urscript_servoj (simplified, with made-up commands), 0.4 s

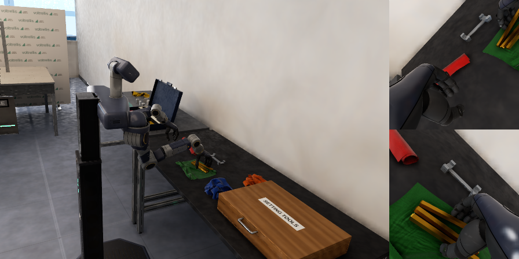R joints -50 44 48 73 -21 -67 -13, 587 18 868, -1 5 -100, 96 29 0, 58, tips 15 9 125, 21 81 126, 4 84 126, -13 83 122, -28 79 110. L joints 74 59 -80 113 48 -76 24, 473 271 962, 0 0 -100, -99 12 0, 24, tips 15 -28 124, 21 -66 125, 4 -66 125, -12 -67 122, -28 -69 109. Torso joints 597. Base. Camera -312 -1577 1799, 43 83 -35, 90 -43 8
right: servoj([-0.8805, 0.7642, 0.8454, 1.2657, -0.3610, -1.1715, -0.2325])
right: rq_move(100)
right: set_thumb([0.015, 0.009, 0.125])
right: set_index([0.021, 0.081, 0.126])
right: set_middle([0.004, 0.084, 0.126])
right: set_ring([-0.013, 0.083, 0.122])
right: set_little([-0.028, 0.079, 0.110])
left: servoj([1.2912, 1.0270, -1.3948, 1.9790, 0.8449, -1.3280, 0.4206])
left: rq_move(192)
left: set_thumb([0.015, -0.028, 0.124])
left: set_index([0.021, -0.066, 0.125])
left: set_middle([0.004, -0.066, 0.125])
left: set_ring([-0.012, -0.067, 0.122])
left: set_little([-0.028, -0.069, 0.109])
set_torso([0.597])
set_base([0.000, 0.000, 0.0000])

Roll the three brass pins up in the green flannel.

right: servoj([-0.9342, 0.7502, 0.8797, 1.3088, -0.4074, -1.1714, -0.1753])
right: rq_move(119)
right: set_thumb([0.015, 0.015, 0.124])
right: set_index([0.021, 0.078, 0.125])
right: set_middle([0.004, 0.081, 0.125])
right: set_ring([-0.013, 0.078, 0.121])
right: set_little([-0.028, 0.079, 0.109])
left: servoj([1.2887, 1.0280, -1.3935, 1.9782, 0.8449, -1.3287, 0.4219])
left: set_thumb([0.015, -0.027, 0.124])
left: set_middle([0.005, -0.066, 0.125])
left: set_little([-0.028, -0.068, 0.109])
set_base([0.000, 0.000, 0.0002])
